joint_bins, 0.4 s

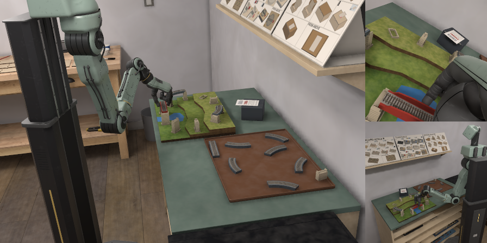R joints -86 12 111 -32 -101 60, 211 511 103, -5 13 -99, 96 28 -1, 19, tips 19 30 148, 21 81 150, 8 54 76, -14 51 67. Torso joints 705. Base. Camera 744 -1348 876, -21 88 -42, 98 20 -6

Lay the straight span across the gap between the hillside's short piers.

135 131 143 129 115 113 55 128 127 128 128 130 128 128 127 135 128 127 135 128 128 128 128
